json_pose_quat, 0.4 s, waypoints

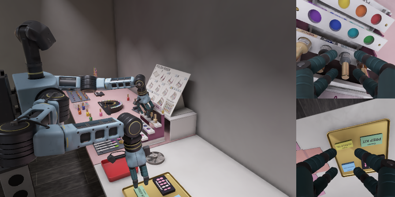R 265 -505 940, 12 -4 -99, 34 94 0, 28, tips 19 -22 131, 19 22 131, -19 22 131, -19 -22 131. L 639 5 932, 25 8 -97, -29 96 1, 26, tips 18 21 131, 19 -21 131, -19 -21 131, -19 21 131. Base. Camera -46 -1023 1458, 53 78 -33, 82 -57 -1
{"right": {"position": [0.265, -0.505, 0.940], "rotation": [0.061, 0.171, 0.983, -0.011], "gripper": 0.028, "thumb": [0.019, -0.022, 0.131], "index": [0.019, 0.022, 0.131], "middle": [-0.019, 0.022, 0.131], "ring": [-0.019, -0.022, 0.131]}, "left": {"position": [0.639, 0.005, 0.932], "rotation": [0.129, -0.145, 0.981, 0.024], "gripper": 0.026, "thumb": [0.018, 0.021, 0.131], "index": [0.019, -0.021, 0.131], "middle": [-0.019, -0.021, 0.131], "ring": [-0.019, 0.021, 0.131]}, "base": [0.000, 0.000, 0.000]}

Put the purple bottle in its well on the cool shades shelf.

{"right": {"middle": [-0.019, 0.022, 0.132], "ring": [-0.019, -0.021, 0.132]}, "left": {"position": [0.622, 0.035, 0.953], "rotation": [0.129, -0.127, 0.983, 0.022], "index": [0.019, -0.022, 0.131]}}
